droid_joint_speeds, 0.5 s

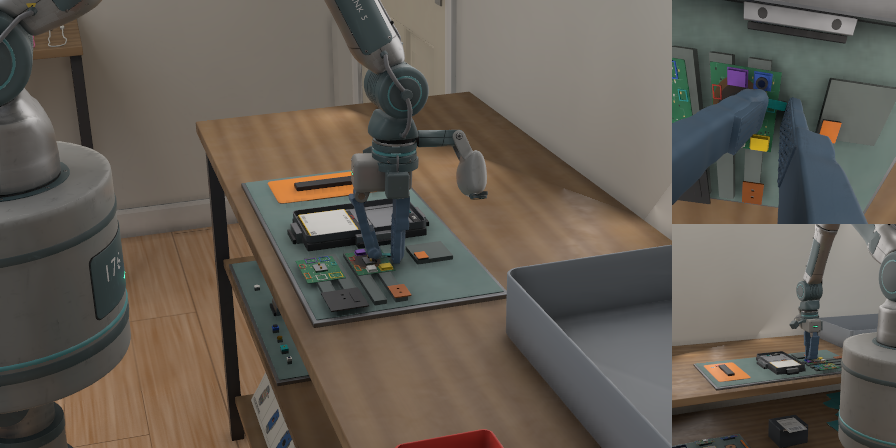R joints -17 52 102 -3 28 101, 541 149 26, -4 -4 -100, 99 15 -5, 16. Torso joints 232. Base. Camera 574 -1356 706, -7 92 -39, 100 6 -4

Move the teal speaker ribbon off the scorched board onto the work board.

[-0.08, -0.01, -0.01, -0.37, 0.07, 0.43, 0.78, 0.000, 0.000, 0.000, 0.000]
